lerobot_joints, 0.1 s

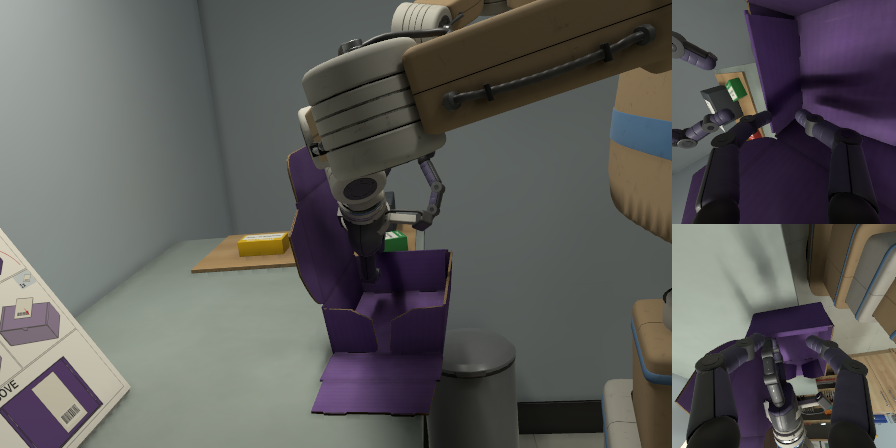R joints 112 28 -117 104 -46 16 -2, 407 -114 110, 3 38 -92, -99 13 2, 49, tips 0 -31 146, 0 34 147. L joints 79 17 -92 87 -39 -2 67, 437 -52 64, 13 -69 -71, 0 71 -70, 27, tips 0 22 146, 0 -22 147. Torso joints 443. Base. Camera 175 809 344, 34 -91 -24, -94 -32 -11
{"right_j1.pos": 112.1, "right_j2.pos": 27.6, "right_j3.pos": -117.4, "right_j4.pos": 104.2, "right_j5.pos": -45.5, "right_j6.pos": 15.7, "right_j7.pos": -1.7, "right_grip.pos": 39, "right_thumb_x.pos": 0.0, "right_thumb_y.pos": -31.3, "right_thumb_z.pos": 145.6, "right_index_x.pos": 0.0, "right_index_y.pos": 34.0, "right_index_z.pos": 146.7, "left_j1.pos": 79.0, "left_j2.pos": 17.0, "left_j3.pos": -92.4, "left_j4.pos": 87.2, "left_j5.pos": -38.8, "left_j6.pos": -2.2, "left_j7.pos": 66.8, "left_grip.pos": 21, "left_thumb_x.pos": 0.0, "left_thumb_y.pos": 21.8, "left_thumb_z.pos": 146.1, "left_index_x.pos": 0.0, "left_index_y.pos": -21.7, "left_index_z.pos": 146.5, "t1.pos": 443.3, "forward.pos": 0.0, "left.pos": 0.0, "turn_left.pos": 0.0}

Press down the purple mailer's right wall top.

{"right_j1.pos": 113.2, "right_j2.pos": 26.7, "right_j3.pos": -116.0, "right_j4.pos": 109.1, "right_j5.pos": -48.4, "right_j6.pos": 9.5, "right_j7.pos": 18.4, "right_grip.pos": 22, "right_thumb_x.pos": 0.0, "right_thumb_y.pos": -21.2, "right_thumb_z.pos": 146.1, "right_index_x.pos": 0.0, "right_index_y.pos": 22.0, "right_index_z.pos": 146.7, "left_j1.pos": 78.9, "left_j2.pos": 15.7, "left_j3.pos": -93.5, "left_j4.pos": 85.8, "left_j5.pos": -40.1, "left_j6.pos": -2.9, "left_j7.pos": 66.9, "left_grip.pos": 10, "left_thumb_x.pos": 0.0, "left_thumb_y.pos": 22.0, "left_thumb_z.pos": 146.0, "left_index_x.pos": 0.0, "left_index_y.pos": 12.6, "left_index_z.pos": 133.2, "t1.pos": 441.6, "forward.pos": 0.1, "left.pos": 0.0, "turn_left.pos": 0.0}
